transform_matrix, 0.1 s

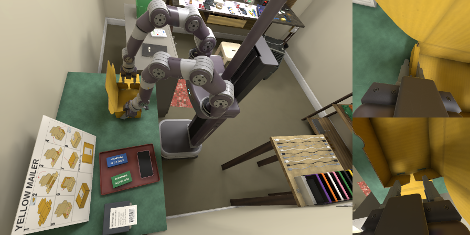R 481 -148 82, 2 -1 -100, 100 -2 2, 60. L 513 77 22, 52 0 -85, 1 -100 1, 15. Base. Camera 429 593 946, -24 -47 -85, -97 11 21
right matrix: 0.017 1.000 0.021 0.481 1.000 -0.016 -0.006 -0.148 -0.005 0.021 -1.000 0.082; gripper: 0.060
left matrix: 0.852 0.015 0.524 0.513 0.018 -1.000 -0.001 0.077 0.524 0.010 -0.852 0.022; gripper: 0.015
base: 0.000 0.000 0.000

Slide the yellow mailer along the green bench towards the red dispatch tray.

right matrix: 0.016 1.000 0.014 0.477 1.000 -0.015 -0.005 -0.149 -0.005 0.014 -1.000 0.089; gripper: 0.061
left matrix: 0.831 0.014 0.557 0.514 0.019 -1.000 -0.003 0.079 0.556 0.013 -0.831 0.010; gripper: 0.012
